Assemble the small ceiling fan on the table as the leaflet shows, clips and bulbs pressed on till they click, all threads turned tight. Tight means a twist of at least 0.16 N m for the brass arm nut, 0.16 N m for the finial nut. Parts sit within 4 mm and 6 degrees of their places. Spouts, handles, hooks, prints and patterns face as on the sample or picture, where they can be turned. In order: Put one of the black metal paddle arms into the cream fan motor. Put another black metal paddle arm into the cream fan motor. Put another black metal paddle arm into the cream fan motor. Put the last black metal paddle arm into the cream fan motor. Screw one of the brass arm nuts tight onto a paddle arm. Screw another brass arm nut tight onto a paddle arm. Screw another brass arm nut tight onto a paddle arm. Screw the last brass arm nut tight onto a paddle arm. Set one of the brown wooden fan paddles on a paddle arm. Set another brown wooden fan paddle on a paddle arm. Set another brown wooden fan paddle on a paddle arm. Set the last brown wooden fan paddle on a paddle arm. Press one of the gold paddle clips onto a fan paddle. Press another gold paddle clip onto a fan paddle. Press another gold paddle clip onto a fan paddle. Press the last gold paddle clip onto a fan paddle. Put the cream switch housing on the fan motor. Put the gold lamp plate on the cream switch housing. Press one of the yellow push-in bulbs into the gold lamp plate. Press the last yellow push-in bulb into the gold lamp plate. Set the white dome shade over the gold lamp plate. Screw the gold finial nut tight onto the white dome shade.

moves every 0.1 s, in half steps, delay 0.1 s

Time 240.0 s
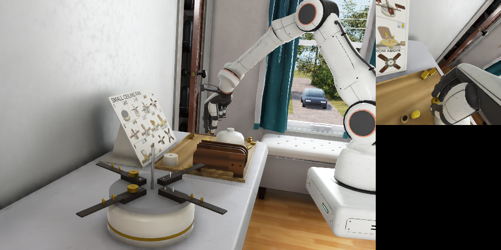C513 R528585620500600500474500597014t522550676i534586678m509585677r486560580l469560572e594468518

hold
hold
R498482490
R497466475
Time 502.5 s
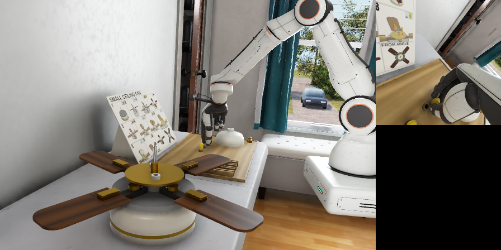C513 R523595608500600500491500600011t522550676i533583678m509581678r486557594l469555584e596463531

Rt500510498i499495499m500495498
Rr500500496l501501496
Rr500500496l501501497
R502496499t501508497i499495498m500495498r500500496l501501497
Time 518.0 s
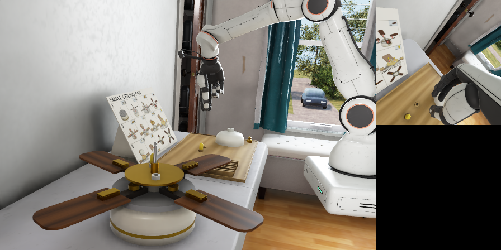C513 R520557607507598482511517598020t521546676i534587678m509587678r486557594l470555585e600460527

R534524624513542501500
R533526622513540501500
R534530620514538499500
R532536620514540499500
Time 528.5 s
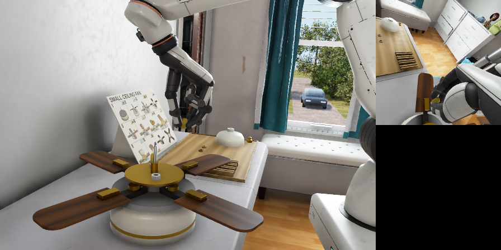C513 R497543466492600499595508532006t521552676i534580679m509579677r485560582l469559574e572459432

R454508378499522492500t501504499i499496498m500499500l501500500
R454530389499520492500t501503499m500501500r500499502l501499502
R455554419498514494500t501502499i499497499r500498504l501499503
R464564452497508499500r500498505l501499504
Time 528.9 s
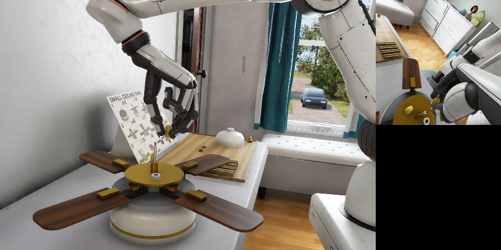C513 R488544440497600501599502516006t521552676i535580678m509578677r486561581l469558574e560467426

R475556480r500499504l501499504
R484536493t502506499i498495499m500498500l501500502
R494516500496500501500t502509498i498493498m500497499r500501498l501501498
R498504501498500501500t502510498r500501496l501501497
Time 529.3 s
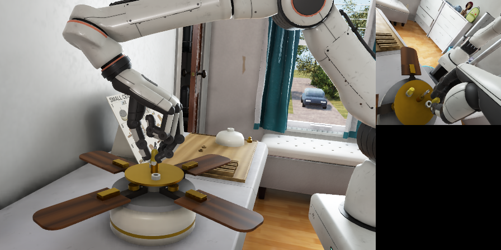C513 R482556433499600501599501512006t521552676i534580679m508579677r486559587l469557578e552473424

R501498502t501506498i499495498m500499499l500501497
Rt501503499i499496499m501500500r500501497l500501498
Rr499500500l501500500
Rr500499502l501499502
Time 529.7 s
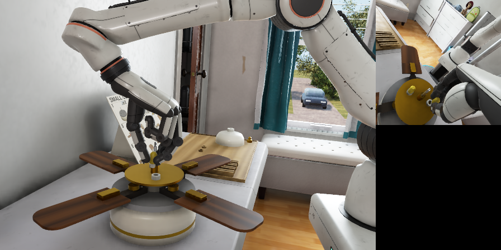C513 R481557433499600501599501512006t521552676i534580679m509578677r486560583l469558575e551473424

R501498504t501503500r500499503l501499503
Rt501502500i499497499m499500500r500499503l501499503
Rr500499503l501499503
R503500501m500501500r500499503
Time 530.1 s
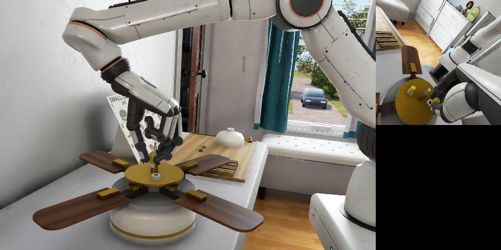C513 R481556434499600500599501512007t521551677i534580679m509579677r486559586l470557577e551473424

Rt501502499r500499503l500500503
Rl500500502
R503504503r500500502l500500502
R506514504t501502500i500498499r500500502
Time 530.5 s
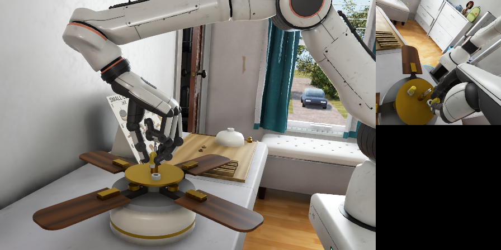C513 R481557434499600500599501512008t521551677i534580679m509579677r486558589l469556581e551473424

R508518503502500499500t501503500r500500501
R509514501t501504499i499497499m500499500r500500499l501500499
R510510498i499497499
R509510496t501503499
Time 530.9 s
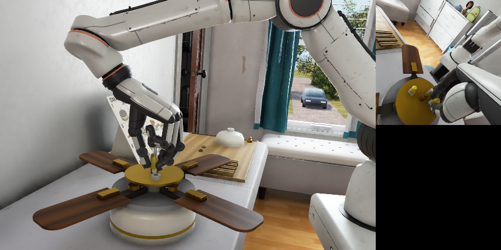C513 R482560434499600501599501513007t521551677i534580679m509580677r486558590l469556582e551473424

R506510498t501502500
R501512502
R499510503i500498499r500500501l500500501
Rt501502499
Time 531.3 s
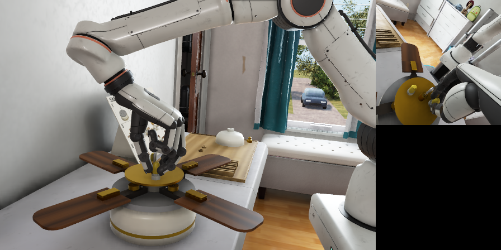C513 R483563434499600502599501512008t521551677i534580679m509579678r486558589l470556581e551473424

Rm500501500
Rr500500501
Rl501500501
R501498502500504500500t501505499i499497500m500498500r500500499l501500499
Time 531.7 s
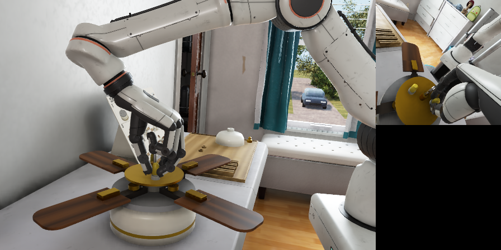C513 R483563434499600501599501512008t521551677i535580678m509580677r486558590l470556582e551473424

R499498503500510500500t501507498i499496499m500497499r500501496l500501497
R498498501500512500500r500500496l500501496
R498498501500512500500t501505499r500500496l500501497
R500498500501510502500t501504499i499497499m500499499r499501497l501500498
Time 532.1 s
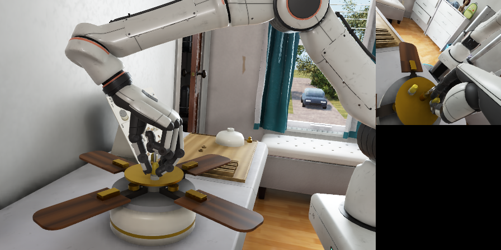C513 R482563434499600502600500507006t521552676i534579679m509579678r486558588l469557579e550474425

R500500500
R502498499498500501500t501504499r500501500
Rt501503499r500500501l500500501
Rr500500502
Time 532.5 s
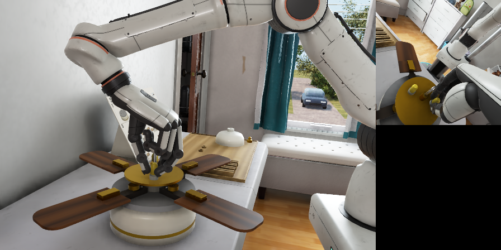C513 R482563434499600502600501503007t521551677i534579679m509579677r486559585l470557577e550475425

Rt501502500i500499500m500499500r500500501
Rt500501500i500501500m500501500r500500499l500500499
Rt500499500
Rt500498500i500502500m500502500
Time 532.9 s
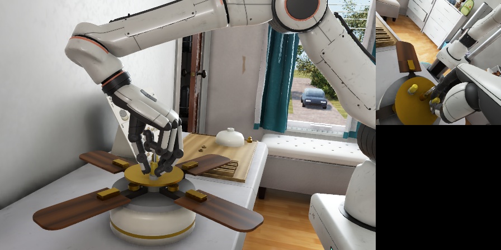C513 R482563434499600501600501503008t521551677i535580679m509579677r486559586l469557578e550474425

Rt500497500i500502500m500502500l501500500
Rt500497500i500503500m500503500
Rt500497500i500506500m500505500r500500503l501500502
Rl501498504
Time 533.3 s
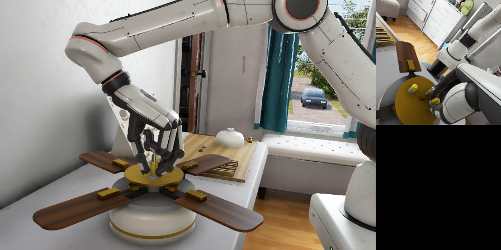C513 R482563434499600501600501503013t521548677i535582679m509582677r486559585l469557577e550474425

Ri499503500l501498504
Rr500500503l501498504
Rr500500503l500500503
hold
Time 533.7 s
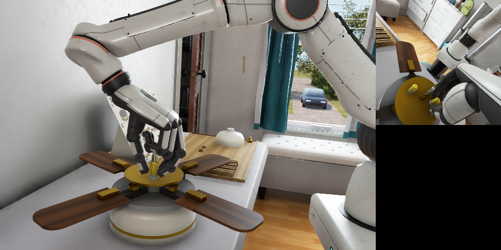C513 R482563434499600501600501503019t521546677i534587679m509586677r486558589l470555582e550474425

R501498502r500500503l500501502
Rr500499502
R503490501
R504476500r500499501
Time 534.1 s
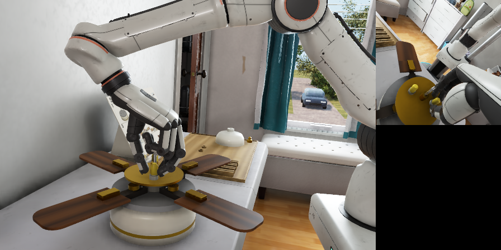C513 R482563434499600501600501503019t521546677i534587679m509586677r486558593l470556585e550475425

R509466501500500511500
R514468503498500529500
R516472502498500537500
R513478501496500534500
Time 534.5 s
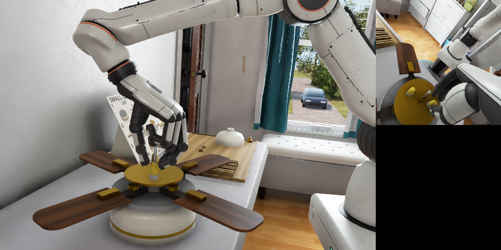C513 R483558434490599501599510503019t521546677i534587679m509586677r486557594l470556585e557468425

R509488501497500520500
R504494500497500510500
hold
R501496502500500500500
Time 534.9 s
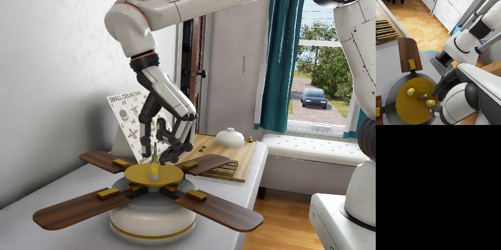C513 R484555434472596500596528503019t521546677i534587679m509586677r486557594l470556585e570460425

hold
hold
Rt500506500i500493500m500496501
hold
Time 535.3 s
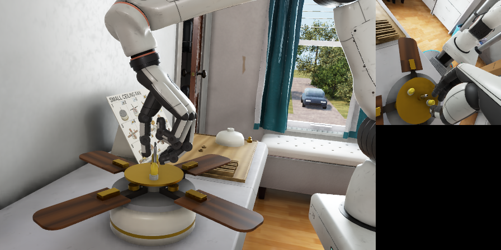C513 R483555434472596500596528503019t521546677i534587679m509586677r486557594l470556585e570460425

R503500501i500492499m500495500
Rt500505500i500492499m500494500
Rt500505500m500494500
Rt500505500i500495500m500495500
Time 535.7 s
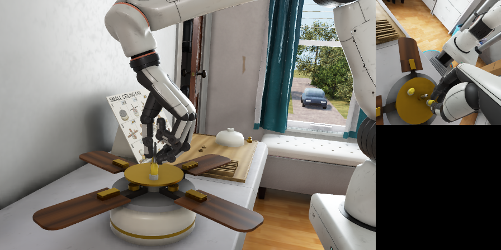C513 R483555434472596500596528503003t521553677i534577678m509579678r486557594l470556585e570460425

Rt500505500m500495500
Rt501508498i499496499m499495498r500500499l500500499
Rt502521492i497489496m499489495r500500496l500500496
Rt503530487i496485494m498486492l501500496
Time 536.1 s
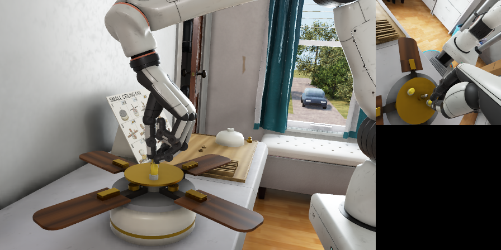C513 R483555434472596500596528503000t521559677i534573678m509574678r486557593l470556584e570460425

Rt504529487i496485494m499486493r500500496l502501496
Rt503521491i497489495m499490495r500500496l502501496
Rt502512495i499494497m500495497r500500496
Rt500504498i500498499m499499499r499501496l500500497
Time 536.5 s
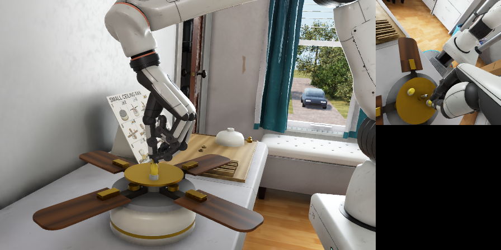C513 R483555434472596500596528503000t521562675i533572678m509572677r486557588l471557579e570460425

R503500501t500499499i501501500m500501500r499501496l500500497
Rm500501501r499501496l500500497
R501500502r500502498l500501498
Rt500501500r500502500l500501500
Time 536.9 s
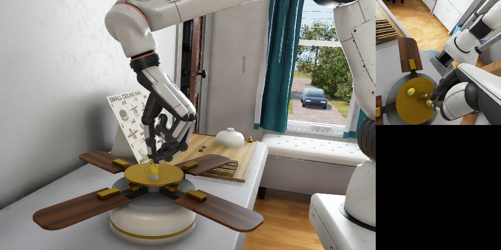C513 R483555434472596500596528503000t521559675i534573678m508573677r486558583l470557575e570460425

Rr500501502l500500502
Ri499499500
Rm500499500r500500502
R503500501t499502500l501500501
R503504501
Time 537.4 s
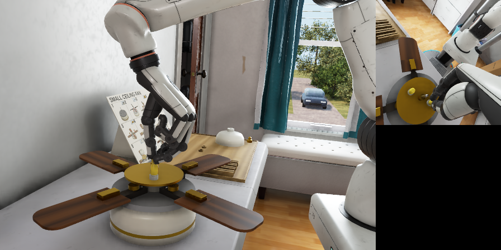C513 R483555434472596500596528503000t521559675i534573678m508573678r486559585l469557577e569460425

R503508501i500498500
R503514501m500499499
R503518501i499498499
R503522501
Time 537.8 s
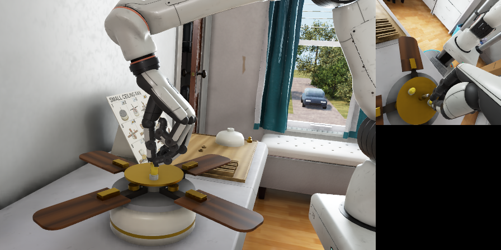C513 R483558434472596500596528503000t521559676i534573678m508573678r486559585l470557577e569461425

R503524501t501515495i498493497m500494497r499499501l500500501
R503530501499500498500t503529488i496486494m499487493r499500500l501500500
R503536501t505539481i495482491m499482490r500501497l500501498
R503540503t506539482i495483492r500501496l501501497
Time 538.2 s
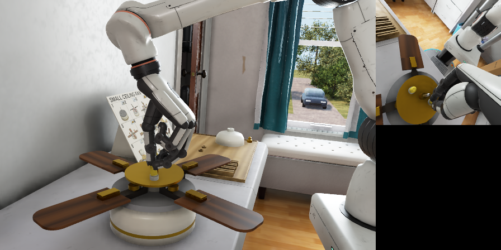C513 R483559434471596499596529502000t520559676i533571677m508572677r486558586l469557578e569461425

Rr500501496l500501497
Rt509536483m503485491r500501497l500501497
Rr500501497
Rr500501498
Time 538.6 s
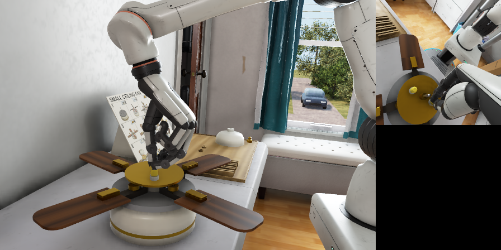C513 R483559434470595499595530502000t517562674i532570677m505571676r486560582l469559574e569460426

R501534504t506532485i496485493m499486492
R502522506t503515494i498497498m499496496r500499502l501499502
R502502506t502493500i501511501m500510500r500497509l501497508
R501476504t502483502i501514501m501515501r500497512l501497510
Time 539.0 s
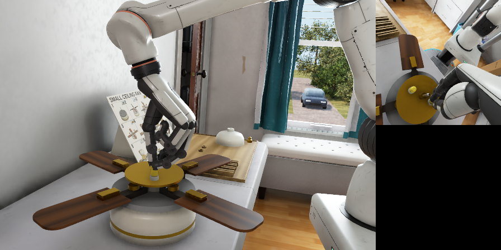C513 R483559434471596499596529503000t519562675i533570677m507572677r486560580l469559573e569461425

R500460504t502480503i502513502m501513502
R501460502t500487502i499508500m501507501r500500506l501499505
R503476501t500496501i499504500
Rt500501500
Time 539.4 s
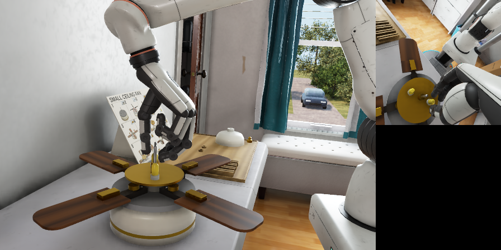C513 R483553434472596499596528502020t522545677i535586679m508587678r486557592l470556583e570460426

hold
hold
hold
R502480506t500498500i500502500m500502500
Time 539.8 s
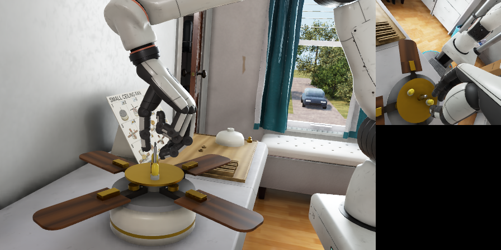C513 R483552434473596499596527502020t522546677i534587678m509587678r486557594l470555585e570460426

R507460517499498503500t500492500i500508500m500508500
R520446550498490505500t500491500i500509500m500509500
R532444586499484509500
R540452611498480512500
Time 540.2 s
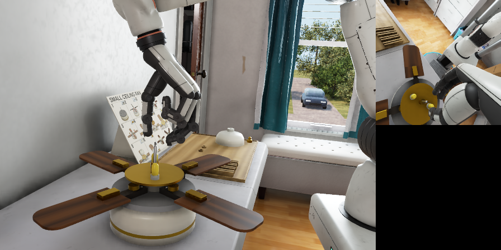C513 R486543442470595497595530507035t521538677i534595678m509595678r486557594l470555585e574458427

R547468624498478512500
R547480625499478509500
R546486628503478507500
R545492631506476509500
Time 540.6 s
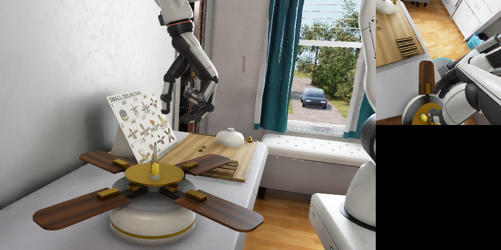C513 R495536467463592490590538522038t521537677i534596678m509596678r486557594l470555585e587454431

R547498630507476508500
R546502628507476506500
R547504630509476505500
R544506627510478505500
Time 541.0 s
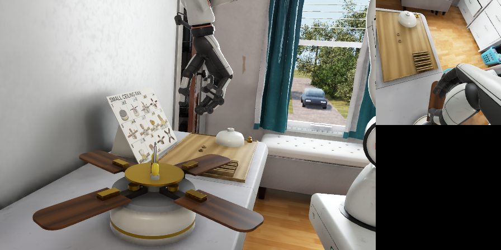C513 R505536495460590485582542539038t521537677i534597678m509596678r486557594l470555585e593453434

R544508629512478504500
R544510629512476502500
R544512629513476501500
R544514627513478499500
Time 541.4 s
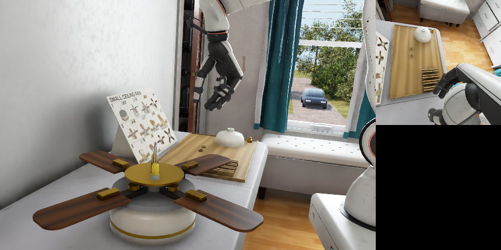C513 R515538522461591483572541556038t521537677i534597678m509596678r486557594l470555585e594453440

R543516625514478499500
R543518625516478496500
R541520626516478496500
R541522626515478494500
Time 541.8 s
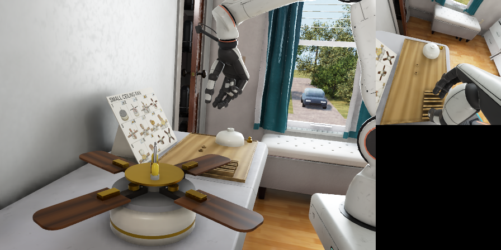C513 R524541549466593483561535571038t521537677i534597678m509596678r486557594l470555585e591456449

R540524624515480494500
R540526624516480492500
R539530620516480492500
R538532618517480489500
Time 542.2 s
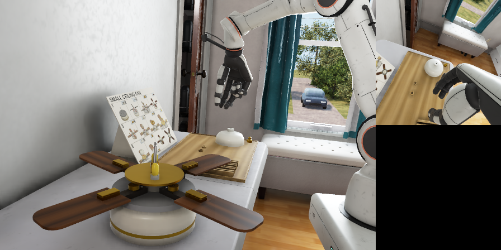C513 R534547576475596486550525583038t521537677i534597678m509596678r486557594l470555585e588463464

R540536622516480487500
R539540620516480487500
R538546618516480485500
R535552611516482485500
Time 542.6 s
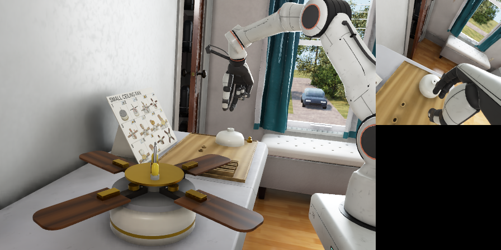C513 R543555602486599492537513592038t521537677i534597678m509596678r486557594l470555585e586474479

R534558607513484484500
R527566590512488487500
R520566567511490489500
R510552537
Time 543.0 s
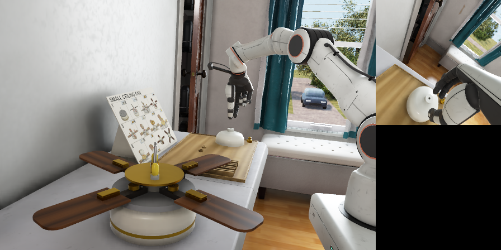C513 R551568624498600497528504596038t521537677i534597678m509596678r486557594l470555585e584492495

R505536517506498498500
R501518504
hold
R499498498
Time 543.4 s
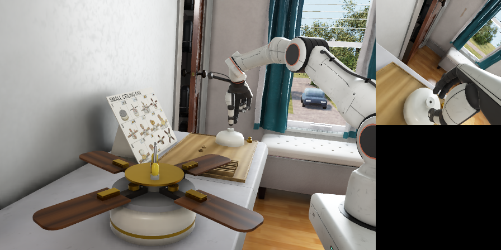C513 R552575627500600499526501597038t521537677i534597678m509596678r486557594l470555585e584498498

hold
hold
hold
hold
R500498496
